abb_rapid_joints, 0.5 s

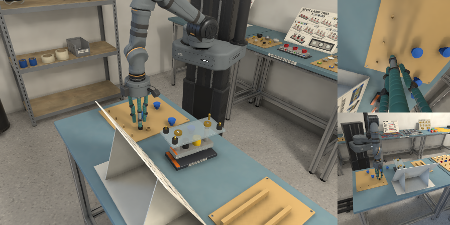R joints -37 58 47 122 -2 13 19, 477 -14 43, 0 0 -100, -69 -72 0, 35. Torso joints 870. Base. Camera 1168 622 678, -69 -48 -54, -58 81 2
MoveAbsJ [-37.3,57.9,47.1,122.2,-2.0,12.6,19.2], vmax, fine, tool0;
g_MoveTo 34.9;
Set_torso [869.7];
Set_base [0.0,0.0,0.0];

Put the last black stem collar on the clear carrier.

MoveAbsJ [-37.8,58.4,52.3,120.8,-0.3,8.1,19.8], vmax, fine, tool0;
